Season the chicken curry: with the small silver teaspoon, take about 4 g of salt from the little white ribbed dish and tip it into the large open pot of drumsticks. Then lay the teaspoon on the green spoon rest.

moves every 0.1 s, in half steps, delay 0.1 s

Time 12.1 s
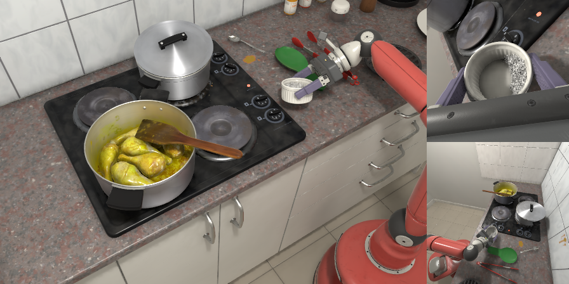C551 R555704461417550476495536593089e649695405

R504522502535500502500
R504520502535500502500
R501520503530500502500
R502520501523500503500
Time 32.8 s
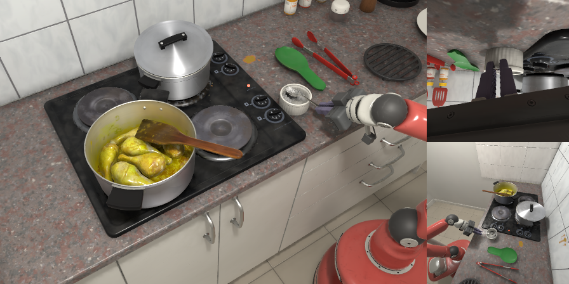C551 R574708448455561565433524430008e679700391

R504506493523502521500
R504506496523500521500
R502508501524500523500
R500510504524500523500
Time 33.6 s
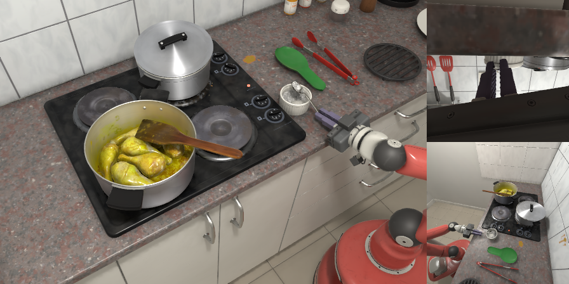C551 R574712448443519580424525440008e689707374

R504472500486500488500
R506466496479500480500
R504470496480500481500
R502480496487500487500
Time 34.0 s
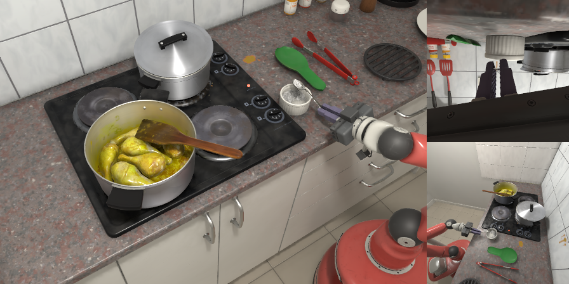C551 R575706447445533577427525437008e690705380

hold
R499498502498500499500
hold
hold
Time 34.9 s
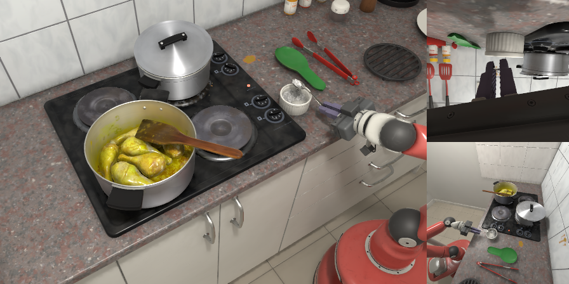C551 R575705447447538575428526436008e688704383

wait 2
R499500502
R491494500498496499500
R483486498498494499500
R468474497498488499500
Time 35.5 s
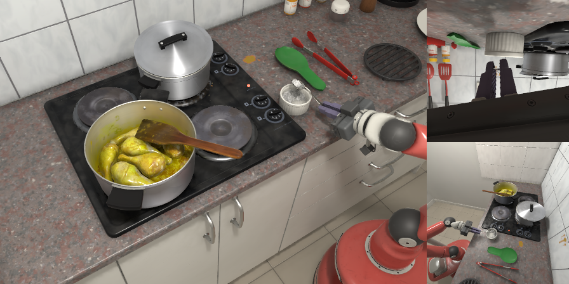C551 R574704446446539575428526435008e688704384

R453464492498482499500
R443456489499478497500
R437450488501476498500
R433450486500474500500
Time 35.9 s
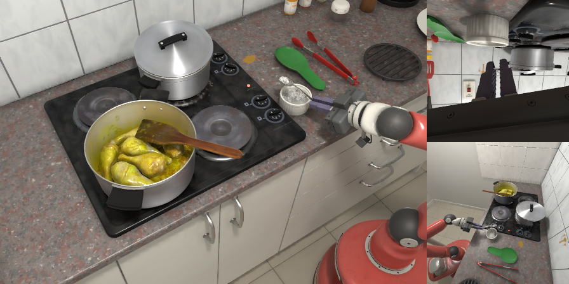C551 R565697444438540567437526427008e682701389

R431452485499474502500
R431454485502474501500
R430456483502474501500
R429458482500474500500
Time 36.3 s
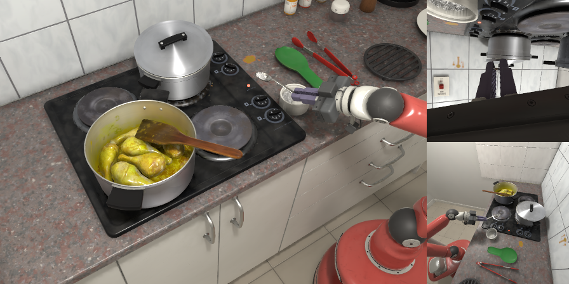C551 R550687441427541554452526416008e672697396

R429462480502474501500
R427466476502472501500
R428470475502472501500
R426474474502472501500
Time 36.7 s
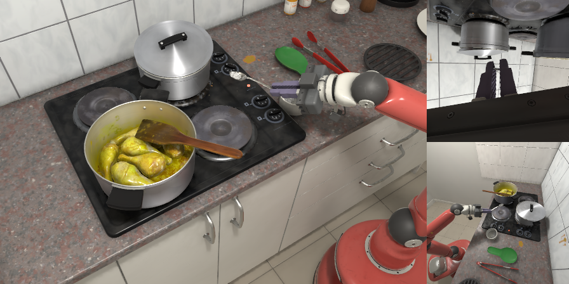C551 R535678436417541539470527409008e659695400

R427478472504470502500
R429484468504470502500
R429490467504472500500
R429498464504472500500
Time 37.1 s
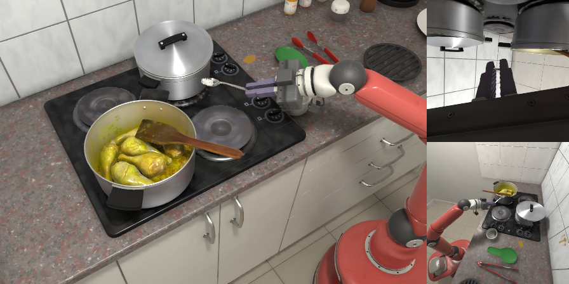C551 R518674430411540521490529405008e643695401

R429502464505472503500
R430506462505472503500
R431508459507472504500
R430512458507472504500
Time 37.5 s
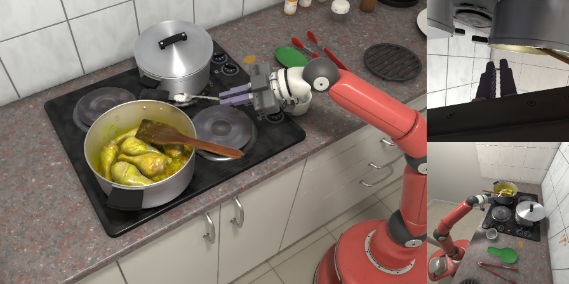C551 R502675421408539504510533406008e627698401

R431512459510474503500
R438512467513476505500
R452508476517480506500
R472502488523486507500
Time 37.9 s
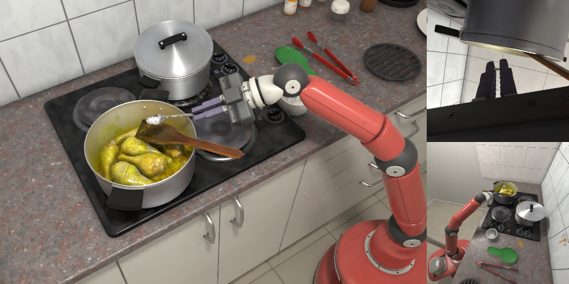C551 R487678412408538489527541413008e612704404

R487500500529490508500
R495496506534492508500
R497496510536494509500
R499494511536496509500
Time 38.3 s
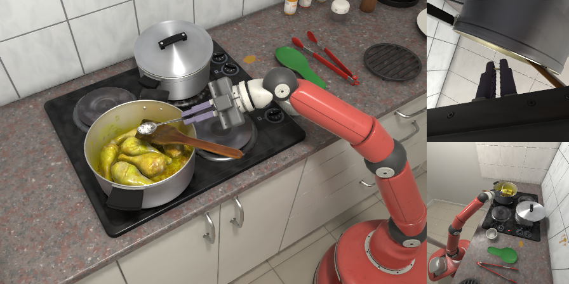C551 R482678411407536489532560426008e608706404

R500492509535496511500
R500492509536496509500
R501492507537496507500
R502490505537496507500
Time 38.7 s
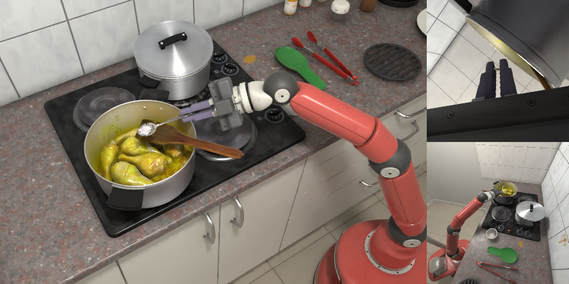C551 R481677413405532495529579446008e610705403

R500488504536498509500
R501488503536498509500
R502490501537498507500
R504488502537498507500
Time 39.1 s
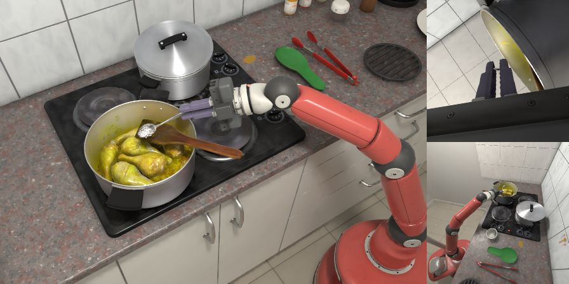C551 R481675414404527500526592471008e612704402

R501488503537496507500
R501488503536496509500
R501490503535494511500
R503488499535494511500
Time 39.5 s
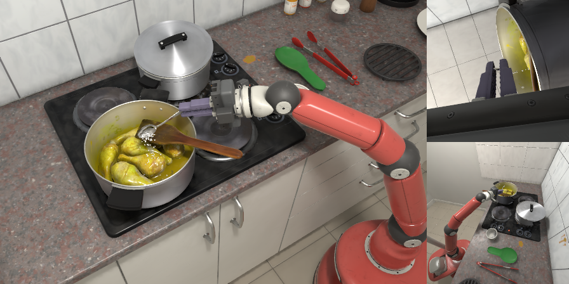C551 R481674414402521505521598498008e614703401

R502488501533494510500
R502490501531494509500
R501490503527494509500
R502492501519494507500
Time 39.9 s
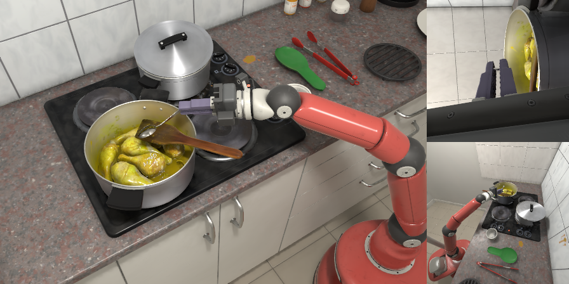C551 R480672414401512504513596524008e617701402

R502496501512496504500
R502498501506498501500
R502498501502500501500
hold
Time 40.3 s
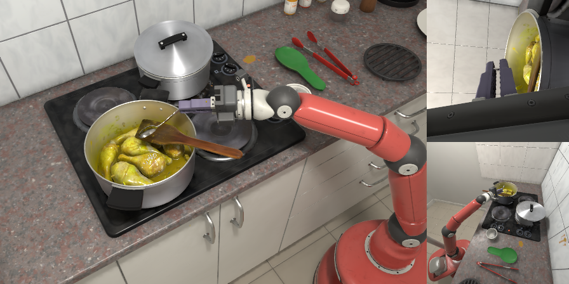C551 R480671413400509502509593534008e618701403

hold
hold
hold
hold
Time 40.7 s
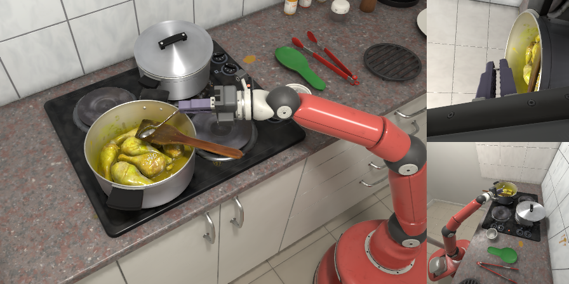C551 R480671413400509503509593534008e618701403

R504496502
R504496500
hold
hold
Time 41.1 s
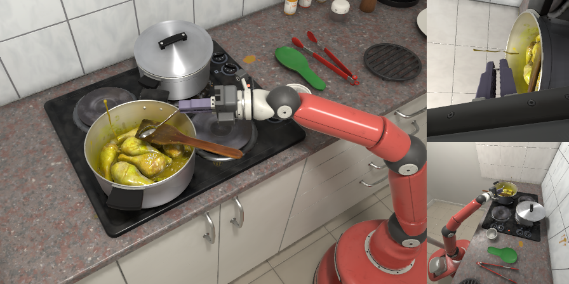C551 R480671413400509503509593534008e618701403

hold
hold
hold
hold
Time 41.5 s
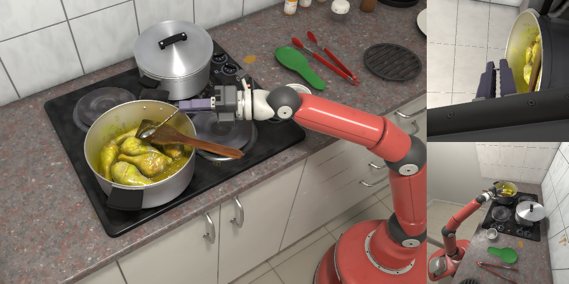C551 R480671413400509503509593534008e618701403

R508498506497502501500
R515498514492504498500
R529498523484508496500
R538500531477512497500
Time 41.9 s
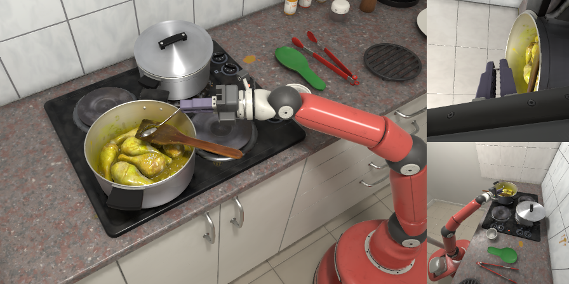C551 R482671414401509504510594532008e619701403

R546502537472514497500
R551504541469516495500
R553504542467518494500
R552504540467518494500
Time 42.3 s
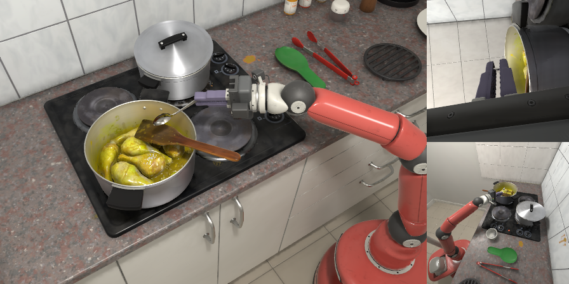C551 R491671422402513512515598511008e627698402

R552502540467518494500
R552502540466518496500
R551502537468518497500
R551504537468520497500
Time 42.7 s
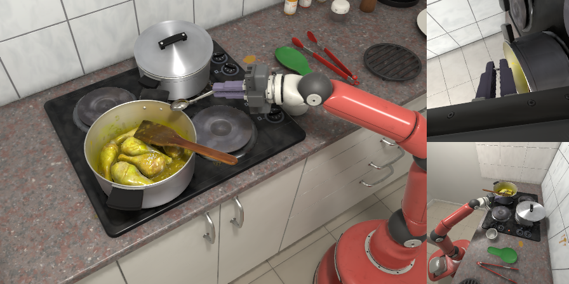C551 R501672430404521520518597484008e635696401

R549502536467520499500
R548504533469518500500
R550506534469518500500
R550508534468518502500
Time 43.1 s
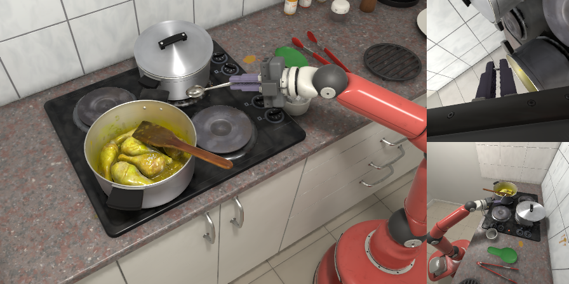C551 R512673437408528528515590459008e641695401

R549512536468518502500
R547516535468520502500
R548516533467520503500
R546516532467518503500
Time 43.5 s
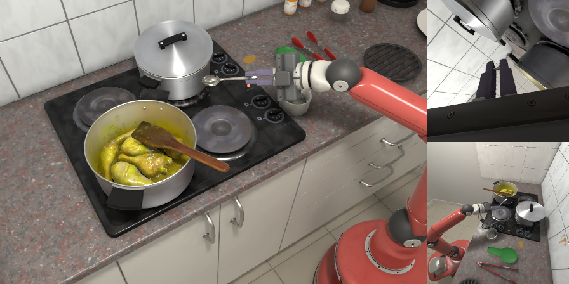C551 R522676445412534533506578437008e648695401

R548518533467518503500
R546520532467520503500
R546520532468520506500
R545520532468520506500
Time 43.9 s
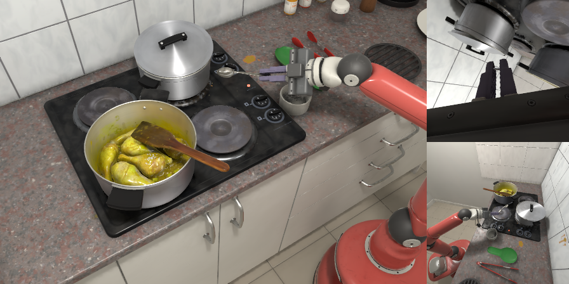C551 R532680451416540536494560420008e654695401

R546520532470520507500
R544520533470520507500e525502504
R542520532469520509500
R541522530469518509500
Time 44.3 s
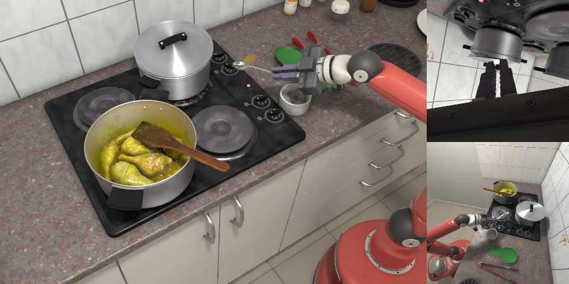C551 R541685458419544539478539410008e659695400

R541520530470520510500
R538520531471520508500
R539522533473522509500
R542524537478524509500
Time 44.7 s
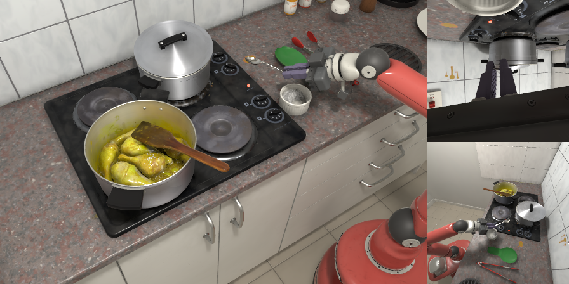C551 R549690465422548540463516408008e664696400

R545526539484526505500
R548530542488530501500
R550532548491534500500
R549532549492534498500
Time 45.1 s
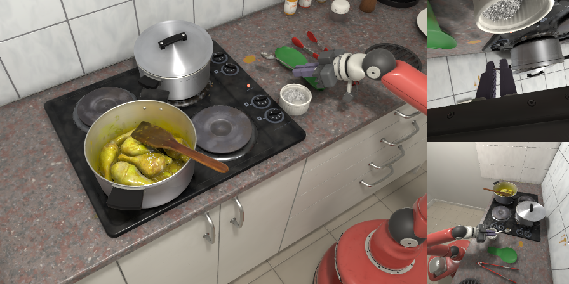C551 R559696473428550548445502416008e667696397

R548534551494536495500
R548534551494536495500
R540534549494532495500
R533536546494528495500
